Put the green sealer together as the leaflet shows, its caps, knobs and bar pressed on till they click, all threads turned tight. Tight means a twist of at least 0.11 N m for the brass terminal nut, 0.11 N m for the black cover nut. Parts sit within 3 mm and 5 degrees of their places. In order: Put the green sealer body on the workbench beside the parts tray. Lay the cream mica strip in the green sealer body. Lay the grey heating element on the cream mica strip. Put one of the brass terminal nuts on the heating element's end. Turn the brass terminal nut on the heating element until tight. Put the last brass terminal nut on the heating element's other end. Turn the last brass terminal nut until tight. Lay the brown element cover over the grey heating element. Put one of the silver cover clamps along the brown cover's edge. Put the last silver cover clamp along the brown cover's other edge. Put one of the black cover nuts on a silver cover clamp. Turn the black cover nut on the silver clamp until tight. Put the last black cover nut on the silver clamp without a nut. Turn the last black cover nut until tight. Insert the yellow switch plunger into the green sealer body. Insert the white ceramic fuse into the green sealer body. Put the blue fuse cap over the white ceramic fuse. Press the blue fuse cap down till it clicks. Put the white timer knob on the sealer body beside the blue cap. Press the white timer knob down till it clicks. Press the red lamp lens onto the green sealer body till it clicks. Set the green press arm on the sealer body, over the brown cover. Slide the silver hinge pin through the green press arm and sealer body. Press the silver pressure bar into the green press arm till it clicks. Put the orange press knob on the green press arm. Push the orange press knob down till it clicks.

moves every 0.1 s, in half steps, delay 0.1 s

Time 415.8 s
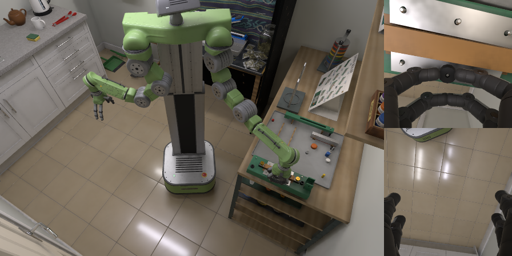C552 R346804521500600500472500404126t518426647i518574647m482574647r482426647e418766509 L605825405500600500594500466016t518515630i518483631m482495629r482505629e559751466

L495500503500522500500
L493500503500538500500
L494500505499530498500
L498498505499512498500
hold
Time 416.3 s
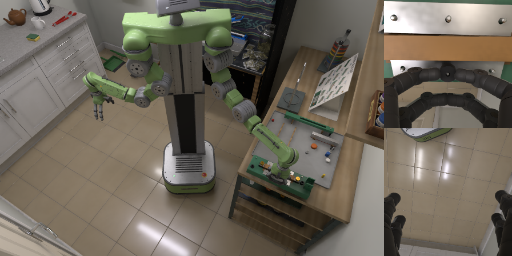C552 R346804520500600500472500404126t518426647i518574647m482574647r482426647e418766509 L604825405500600500586500449015t518515630i518484631m482495629r482505629e558752466

hold
L496500506500520500500
L495500507500538500500
L496498506500530500500
L498498505498512501500
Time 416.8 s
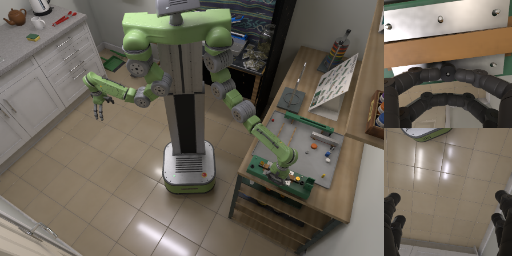C552 R346804521500600500472500404126t518426647i518574647m482574647r482426647e418766509 L603826406500600500576500435014t518514630i518484630m482495629r482505629e557753467

hold
hold
L500500504499508498500
L499500507499516498500
hold
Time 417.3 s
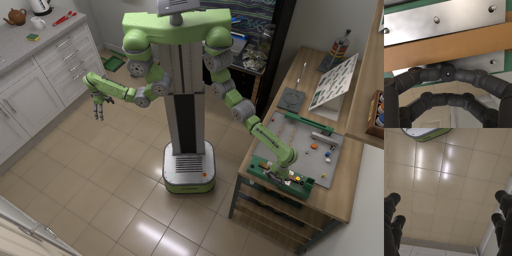C552 R346804521500600500472500404126t518426647i518574647m482574647r482426647e418766509 L602826406500600499572500431014t518515630i518484630m482495629r482505629e557754468

L500498504500506500500
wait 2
Lt500484489i500524484m500522483r500478483
Lt500501500i500501500m500501500r500499500
Li500500501m500500501r500500501
L502500504t500502500i500499500m500499500r500501500
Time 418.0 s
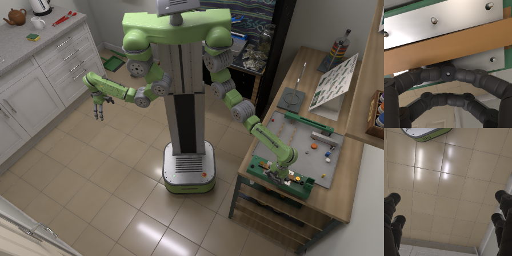C552 R346804521500600500472500404126t518426647i518574647m482574647r482426647e418766509 L602825406499600500570500429016t518516631i518484631m482494630r482505630e557754468

Lt500501499i500498500m500499499r500501499
Lt500502500i500497500m500498499r500502499
Lt500506500i500491500m500488500r500512500
Li500489499m500488500r500513500
Lt500502499i500489499m500490500
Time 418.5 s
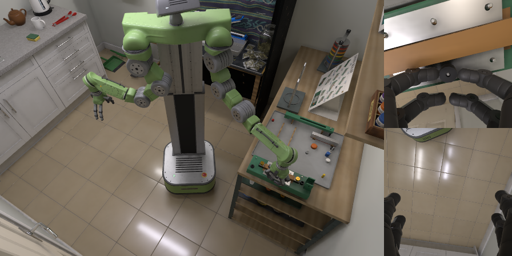C552 R346804520500600500472500404126t518426647i518574647m482574647r482426647e418766509 L603826406500600500570500429028t518522631i518478630m482485630r482515630e557754467

Lt500499500i500491500m500495500r500505500
Lt500498500
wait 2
Li500499501
hold
Li500500501
Li500501501
L501500502500484500500i500501501
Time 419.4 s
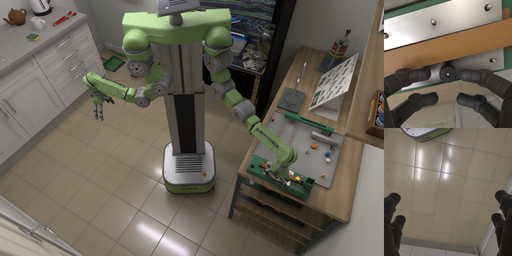C552 R346804521500600500472500404126t518426647i518574647m482574647r482426647e418766509 L603825406500600500570500429033t518521630i518472630m482480630r482520630e557753467

L505500497500456500500i500502501
L509500496499436498500i500502501
L511498495499428498500i500503500
L507496497498442501500t500496500i500505500m500505500r500496501
Li500506499
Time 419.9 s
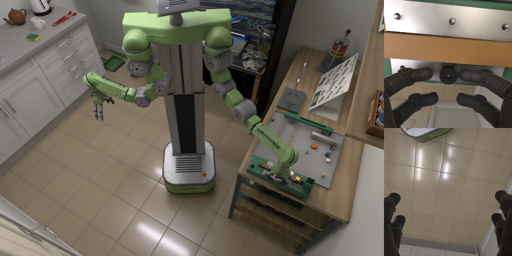C552 R346804520500600500472500404126t518426647i518574647m482574647r482426647e418766509 L605826405500600500594500467030t518521630i518474631m482480630r482520630e559751466

L501498502500492500500m500505500r500495500
Lt500498500i500505500m500505500r500495500
Lt500503500i500505500m500505500r500495500
Lt500503500i500505500m500505500r500495500
Li500501500m500505500r500495500
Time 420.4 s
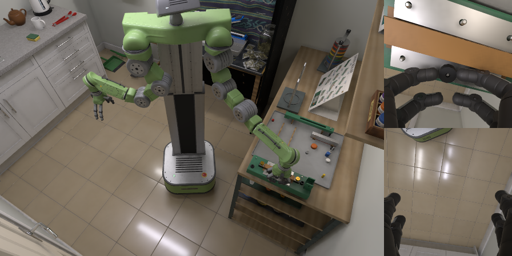C552 R346804521500600500472500404126t518426647i518574647m482574647r482426647e418766509 L605826405500600500597500474020t518518630i518482631m482488631r482513631e559751466

Li500499500m500505500r500495500
Lm500505500r500495500
Lt500498500i500501500m500502500r500497500
Lt500486494i500519490m500515489r500484489
Lt500476485i500533476m500528474r500471473
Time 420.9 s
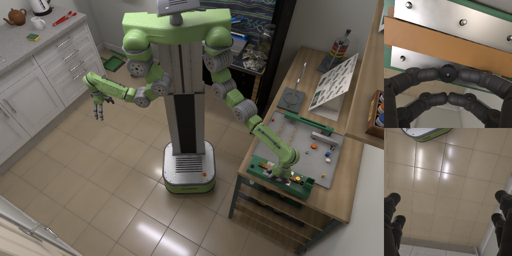C552 R346804521500600500472500404126t518426647i518574647m482574647r482426647e418766509 L605826405500600500597500474021t518519630i518482631m482493631r482507631e559751466

Lt500472478i500539463m500534461r500466460
Lt500475481i500536468m500532468r500469467
Lt500473478i500538463m500534464r500467463
Lt500475479i500538465m500533466r500468466
L496498502500504500500
L496498502500510500500
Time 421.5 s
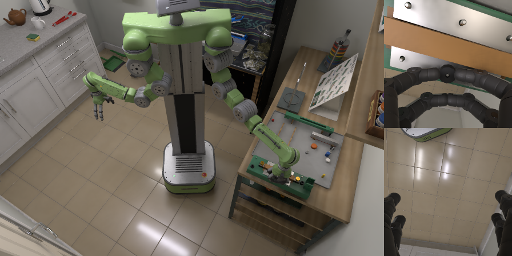C552 R346804521500600500472500404126t518426647i518574647m482574647r482426647e418766509 L605826405500600500596500473015t519515630i518483631m482495629r482505629e559751466

L496498502500510500500
Lt500474477i500539462m500533464r500467463
hold
hold
L495500503500528500500
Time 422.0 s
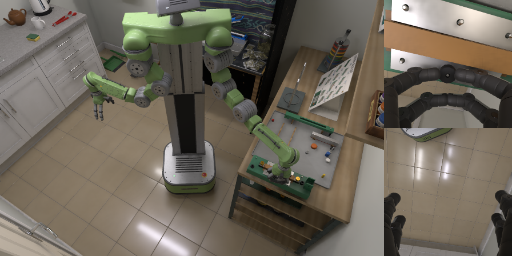C552 R346804521500600500472500404126t518426647i518574647m482574647r482426647e418766509 L605826405500600500595500470015t518515630i518483631m482495629r482505629e559751466

L491500504500552500500
L492498506500542500500
hold
hold
hold
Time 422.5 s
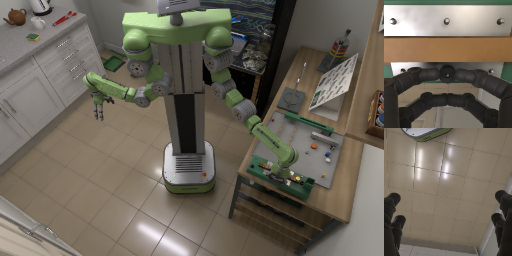C552 R346804520500600500472500404126t518426647i518574647m482574647r482426647e418766509 L604825406500600500585500448015t518515631i518483631m482495629r482505629e558752467

L495500503500528500500
L492500506500550500500
L491500504500540500500
L495500503500518500500
hold
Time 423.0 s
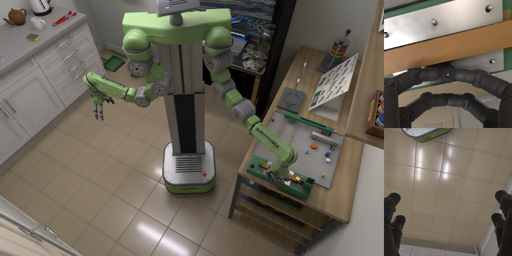C552 R346804521500600500472500404126t518426647i518574647m482574647r482426647e418766509 L603826406500600500570500429015t518515631i518484631m482495629r482505629e557753467

hold
L499500503t500479483i500533474m500528475r500472474
Lt500492495i500514493m500512493r500488493
Lt500501500i500500501m500501500r500499500
Lt500501500i500499500m500499500r500501500
Lt500502500i500498500m500498500r500501500
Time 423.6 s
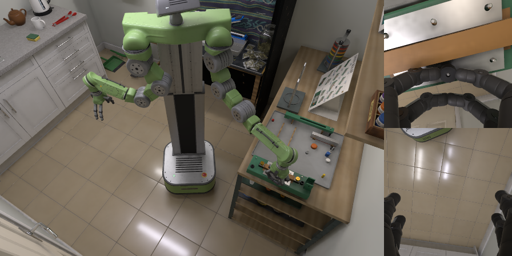C552 R346804521500600500472500404126t518426647i518574647m482574647r482426647e418766509 L603826406500600500570500429018t519517631i518483631m482493630r482507630e557753467

Lt500502499i500498500m500498499r500502499
Lt500504499i500494500m500494500r500506499
Lt500507499i500489499m500488500r500513500
Lt500503500i500488500m500488501r500512501
Li500490500
Li500493501m500496501
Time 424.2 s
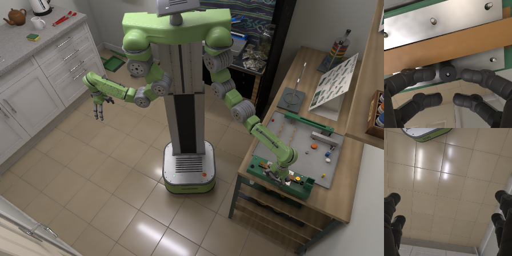C552 R346804521500600500472500404126t518426647i518574647m482574647r482426647e418766509 L603826406500600500570500429033t519523630i518474630m482482630r482518630e557753467

hold
Lt500499500r500501500
Li500498500
Li500499500
Li500500501
Li500501501
L499498503
L501492502i500501501
L501486502i500501501
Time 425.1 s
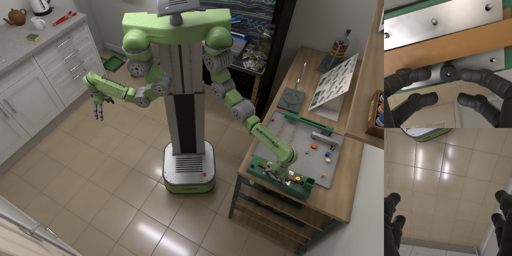C552 R346804521500600500472500404126t518426647i518574647m482574647r482426647e418766509 L603825406500600500570501429033t519521630i518472631m482480630r482521630e557753467

L501472502i500502500
L498462501i500503499
L500456500i500504499
L499458503i500505500
L499466503i500505500
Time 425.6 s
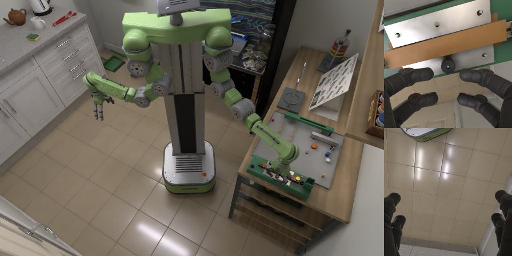C552 R346804521500600500472500404126t518426647i518574647m482574647r482426647e418766509 L603816406500600500570500429029t519521630i518476630m482480630r482521630e557751468

L500478500
L500490500
hold
hold
hold
B499502498
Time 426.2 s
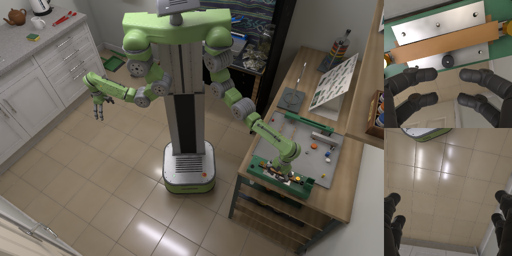C552 R346804521500600500472500404126t518426647i518574647m482574647r482426647e418766509 L603814406500600500570500429026t519521630i518479630m482480630r482521630e557749468

B495509493
B488519485
B482530478
B477539471
B473547465
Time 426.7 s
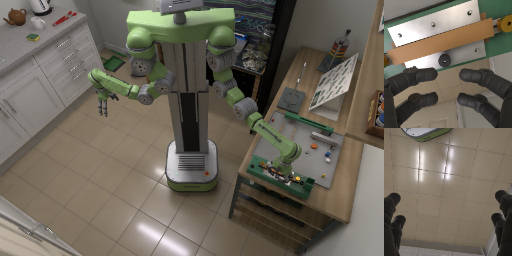C552 R356805535500600500466500406126t518426647i518574647m482574647r482426647e428766520 L605813405500600500566500425026t519521630i518479630m482480630r482521630e564750470

B469553460
B467558457
B466560455
B467560454
B468558456
